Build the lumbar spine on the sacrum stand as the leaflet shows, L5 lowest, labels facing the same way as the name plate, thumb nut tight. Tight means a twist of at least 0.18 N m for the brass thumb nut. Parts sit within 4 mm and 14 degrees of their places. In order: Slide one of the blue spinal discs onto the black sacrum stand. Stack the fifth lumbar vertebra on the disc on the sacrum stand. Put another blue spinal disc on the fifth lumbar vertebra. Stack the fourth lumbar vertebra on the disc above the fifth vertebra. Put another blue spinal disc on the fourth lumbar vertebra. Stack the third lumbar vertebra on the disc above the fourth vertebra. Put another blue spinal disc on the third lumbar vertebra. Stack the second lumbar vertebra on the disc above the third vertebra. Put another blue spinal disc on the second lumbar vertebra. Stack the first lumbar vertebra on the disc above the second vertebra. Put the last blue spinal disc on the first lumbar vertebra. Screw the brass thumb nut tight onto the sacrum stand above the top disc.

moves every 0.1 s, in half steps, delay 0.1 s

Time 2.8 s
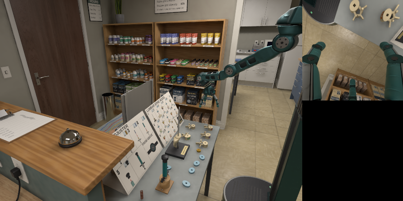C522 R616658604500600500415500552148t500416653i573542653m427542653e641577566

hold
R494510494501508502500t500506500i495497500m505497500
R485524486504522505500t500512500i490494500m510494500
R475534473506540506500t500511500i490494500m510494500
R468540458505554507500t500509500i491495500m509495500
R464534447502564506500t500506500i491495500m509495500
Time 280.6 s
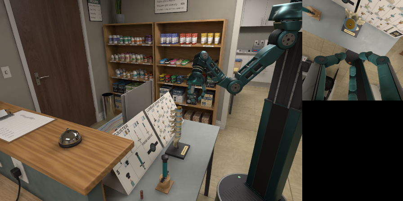C522 R561603501500600500554500584040t500471652i525514653m476514652e620588510

hold
hold
hold
hold
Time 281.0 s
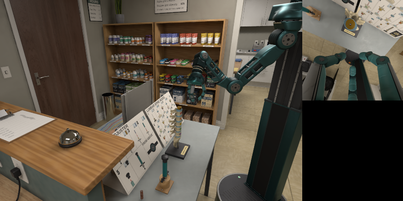C522 R561603501500600500554500584040t500471652i525514653m476514652e620588510

done
